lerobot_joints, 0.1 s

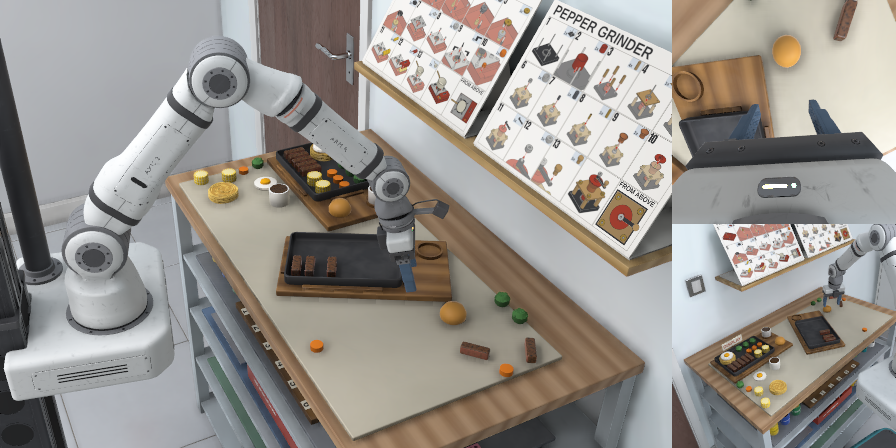R joints 6 32 101 -4 33 16, 647 -75 961, 23 -7 -97, -32 -95 -1, 70. Torso joints 519. Base. Camera 180 -1333 1968, 20 81 -55, 97 -24 0
{"j1.pos": 6.4, "j2.pos": 32.4, "j3.pos": 101.2, "j4.pos": -4.3, "j5.pos": 33.0, "j6.pos": 15.7, "grip.pos": 63, "t1.pos": 518.9, "forward.pos": 0.0, "left.pos": 0.0, "turn_left.pos": 0.0}

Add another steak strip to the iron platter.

{"j1.pos": 10.5, "j2.pos": 36.7, "j3.pos": 95.2, "j4.pos": -5.3, "j5.pos": 28.2, "j6.pos": 13.4, "grip.pos": 66, "t1.pos": 518.9, "forward.pos": -0.1, "left.pos": 0.0, "turn_left.pos": 0.0}
